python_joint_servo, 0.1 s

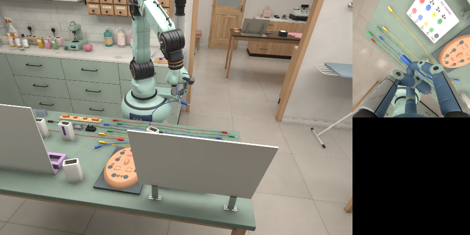R joints -33 6 99 6 66 107, 357 267 310, -4 16 -99, 23 -96 -17, 12, tips 0 28 102, 6 3 143, -7 2 143. Torso joints 284. Base. Camera 1192 330 755, -84 -8 -54, -12 99 4
arm.servo_j([-0.568, 0.102, 1.735, 0.104, 1.148, 1.859])
arm.gripper.move(0.012)
arm.move_thumb(0.000, 0.028, 0.102)
arm.move_index(0.006, 0.003, 0.143)
arm.move_middle(-0.007, 0.002, 0.143)
torso.move(0.284)
base.move(0.000, 0.000, 0.000)

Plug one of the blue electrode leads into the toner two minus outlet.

arm.servo_j([-0.725, 0.240, 1.666, -0.115, 1.144, 2.044])
arm.gripper.move(0.000)
arm.move_index(-0.001, 0.002, 0.139)
arm.move_middle(0.000, 0.001, 0.139)
